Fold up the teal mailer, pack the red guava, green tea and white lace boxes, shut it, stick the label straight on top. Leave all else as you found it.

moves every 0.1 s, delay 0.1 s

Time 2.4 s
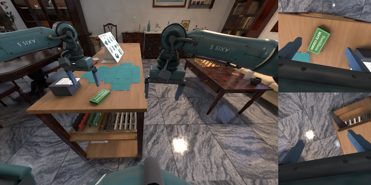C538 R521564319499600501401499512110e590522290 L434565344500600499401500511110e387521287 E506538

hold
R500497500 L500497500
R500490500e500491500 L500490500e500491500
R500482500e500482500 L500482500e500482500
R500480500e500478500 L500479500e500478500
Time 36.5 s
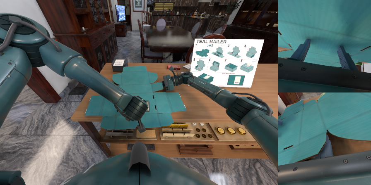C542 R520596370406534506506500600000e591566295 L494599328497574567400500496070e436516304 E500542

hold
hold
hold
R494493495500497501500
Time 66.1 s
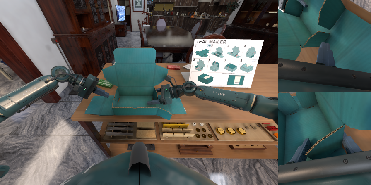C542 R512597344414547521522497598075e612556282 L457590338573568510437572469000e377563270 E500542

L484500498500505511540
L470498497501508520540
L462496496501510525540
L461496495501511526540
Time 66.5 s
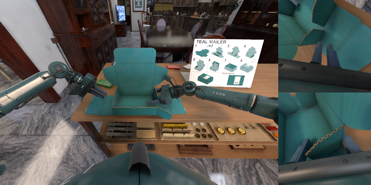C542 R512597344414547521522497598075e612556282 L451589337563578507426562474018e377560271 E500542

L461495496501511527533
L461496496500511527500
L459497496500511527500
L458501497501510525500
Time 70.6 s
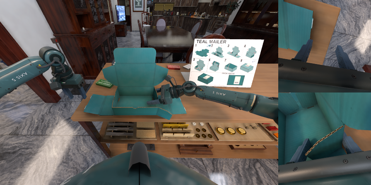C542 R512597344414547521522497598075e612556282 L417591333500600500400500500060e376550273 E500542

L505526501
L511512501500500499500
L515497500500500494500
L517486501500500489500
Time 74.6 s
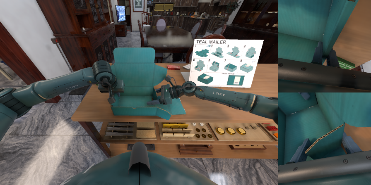C542 R512598344415548521522496598075e612556282 L467593343502591540400501501011e397555294 E500542

hold
L499507502500499501497
L500514503
L501520503
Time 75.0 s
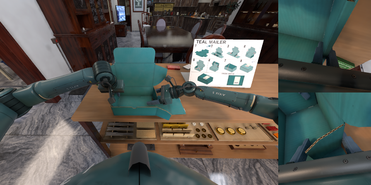C542 R512598344415548521522496598075e612557282 L467594343501591541400501500009e398556294 E500542

L501526503
L500531502
L501531502
L501528501498500500503
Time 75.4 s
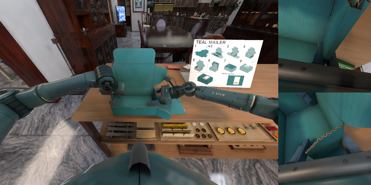C542 R512598344415548521522496598075e612557282 L467598344500591542400500500009e398557294 E500542

L501526501
L501516503500500499495
L500514503500500500496
hold
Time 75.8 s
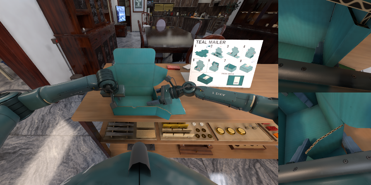C542 R512598344414548521522496598075e612557282 L467601344500591541400500500009e398559294 E500542

hold
L501514503500500499497
hold
hold
R503506499501500497514 L501512503500500500500
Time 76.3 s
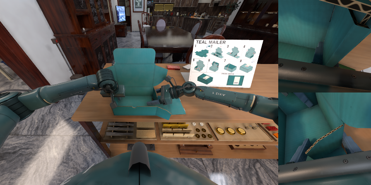C542 R512598344415548521522496598075e612557282 L467601343500591541400500500009e398559294 E500542

R506499497 L501510503
R516491496
R525483495
R533480494
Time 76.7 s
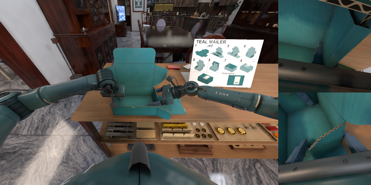C542 R515596342415549521522496598089e614554279 L467601343500591540400500500009e398559294 E500542

R532482494
R521490496
hold
hold
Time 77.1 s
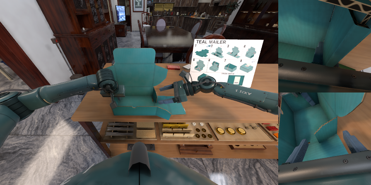C542 R527589340416550522522494597089e621551271 L467601343500591540400500500009e398559294 E500542

hold
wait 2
R500502502
R500502503
hold
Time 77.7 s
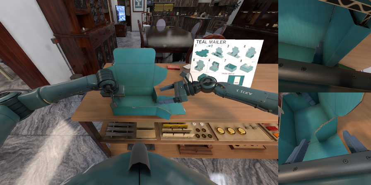C542 R527589340416550521521495598089e621551271 L467601343500591540400500500009e398559294 E500542

hold
hold
R519495489498492501460
R536488476496485503460
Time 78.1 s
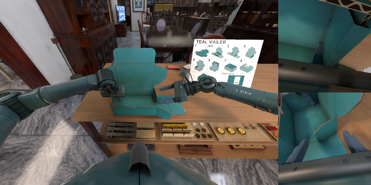C542 R527589339416550520520495598089e621551271 L467601343500591540400500500009e398559294 E500542

R538487464496485503460
R527492455497488503460
R514497448498494501460
R507502445499498501460
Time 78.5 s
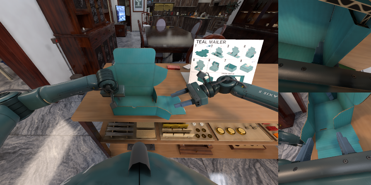C542 R541584323412547502502499600054e627550260 L467601343500591540400500500009e398559294 E500542

R501507445499499500460
R494512448499499500460
R469517461
R447519477e495509523
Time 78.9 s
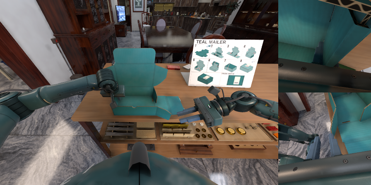C542 R540588301412547501501500600018e632546243 L467601343500591540400500500009e398559294 E500542

R451515497e491514536
R476508516
R505504532
R523501542
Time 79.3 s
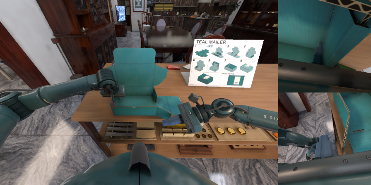C542 R524593301412547500501500600000e629550253 L467601343500591540400500500009e398559294 E500542

R522501543
R510501539
R498502532
R491502528
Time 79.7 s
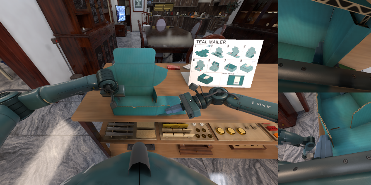C542 R531593317412547500500500600000e627552259 L467601343500591540400500500009e398559294 E500542

R486503523
R482503519e488501522
R480502514e489501519
R478501510e489502517
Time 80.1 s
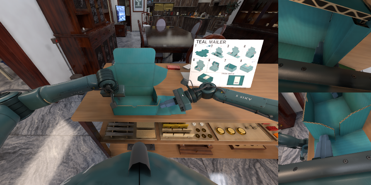C542 R525593326412547500500500600000e622555268 L467601343500592540400500500009e398559294 E500542

R478501504e491502513
R478501501
R480501497
R483501495
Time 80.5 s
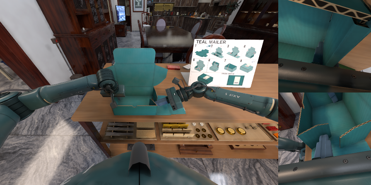C542 R516593327412547500501500600000e618555275 L467601343500592540400500500009e398559294 E500542

R485501493
R487501491
R490502491
R494501493
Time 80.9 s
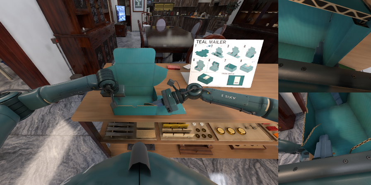C542 R510593323412547501501500600000e616555277 L467601343500592540400500500009e398559294 E500542

R507501505
R518500516
R516501515500500500500
R506501506
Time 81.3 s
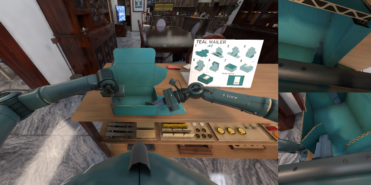C542 R514593326412547501501500600000e617556276 L467601343500592540400500500009e398559294 E500542

hold
R500501501
hold
R503499501500499500540
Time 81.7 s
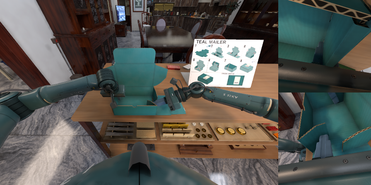C542 R514593326412547501501500600000e617556275 L467601343500592540400500500009e398559294 E500542

R520492503503494497540
R538485505507489493540
R540486505510483489540
R533491503513478487538
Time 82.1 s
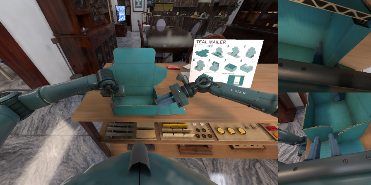C542 R525589327415553495490493599026e619553273 L467601343500592540400500500009e398559294 E500542

R527496502514476486500e494484512
R526498503514475485500
R525498503514475485500
R525499504514476485500
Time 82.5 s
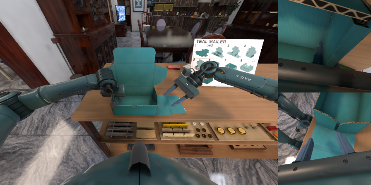C542 R536586328432571481454480587060e618547277 L467601343500592540400500500009e398558294 E500542

R526498504514476485500
R526498505513476485500
R526498505514476485500
R526498506514476485500
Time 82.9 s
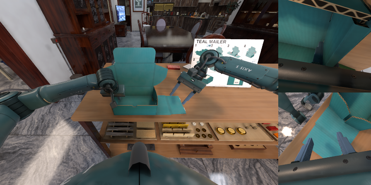C542 R547585329457588478424478561060e615542280 L467601343500592540400500500009e398558294 E500542

R526497506514475485500
R526497507513476486500
R527499507514476486500
R529504507514477486500e507492491
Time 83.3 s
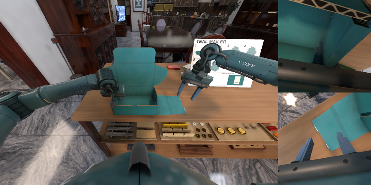C542 R558584331483598487405487526060e615538281 L467601343500592540400500500009e398558294 E500542

R533520506511481488500
R533533505507487492500
R522527502503493496500
R507510501
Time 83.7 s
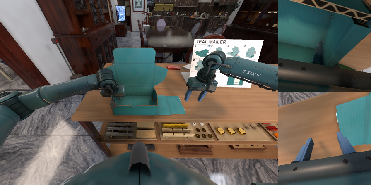C542 R571593333499600499400499501060e619539276 L467601343500592540400500500009e398559294 E500542

hold
R500501501
R500503502
R498513503
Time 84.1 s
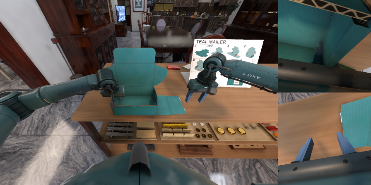C542 R572594333500600500400500500060e619539275 L467601343500592540400500500009e398559294 E500542

R496522504
R497522503
R498514502
R499507501
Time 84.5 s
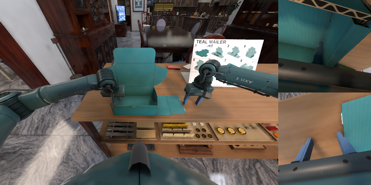C542 R571601334500600500400500501060e619542276 L467601343500592540400500500009e398559294 E500542

hold
hold
R498503501
R496502501
R492501501
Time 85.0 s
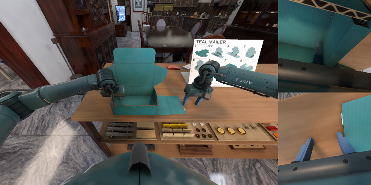C542 R571601334500600500400500501059e619542276 L467601343500592540400500500009e398559294 E500542

R490501501
R494498501
R496495501
R495490502
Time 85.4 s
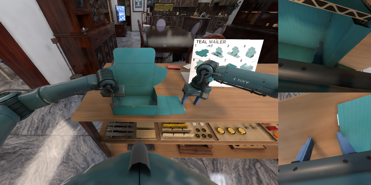C542 R569601334500600500400500501059e617542277 L467601343500592540400500500009e398559294 E500542

R494487502
R492485502
R491484502
R489484501
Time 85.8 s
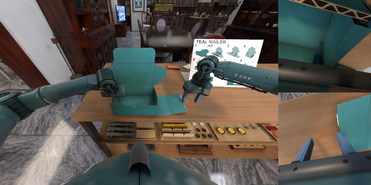C542 R568595334501600500400501501059e617541278 L467601343500592540400500500009e398559294 E500542

R488483501
R486484502
R485486502
R484489502
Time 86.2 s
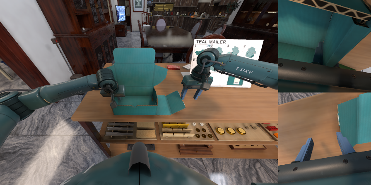C542 R564588334500600500400500501059e615538280 L467601343500592540400500500009e398559294 E500542

R486490502
R499490502e500492499
R515493502
R527508501
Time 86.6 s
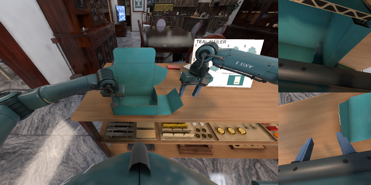C542 R562583334500600500400500500060e614535282 L467600343500592540400500500009e398558294 E500542

R527526501
R518538500
R506538500
R495526501
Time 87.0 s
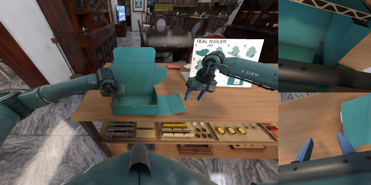C542 R571594334500600500400500501060e618539276 L467600343500592540400500500009e398558294 E500542

R489513501500500501500
R485497501500500506500
R483487502501500511500
R476482505505501514500
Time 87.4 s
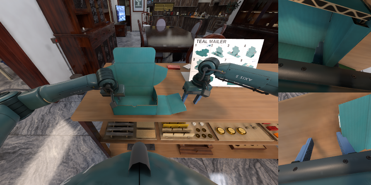C542 R567597334495600500400495501059e618541277 L467600343500592540400500500009e398558294 E500542

R470481509509501515500
R467479513512502514500
R469476514513504511500
R471470516516505506500
